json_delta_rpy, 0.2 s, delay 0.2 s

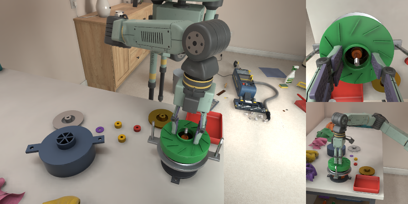R 737 163 136, 0 0 -100, -3 -100 0, 50. Base. Camera 1104 176 489, -77 -23 -59, -32 95 4

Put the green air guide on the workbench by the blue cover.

{"arm": {"position": {"x": 4.0, "y": -5.5, "z": 37.7}, "grip": 0.34}}
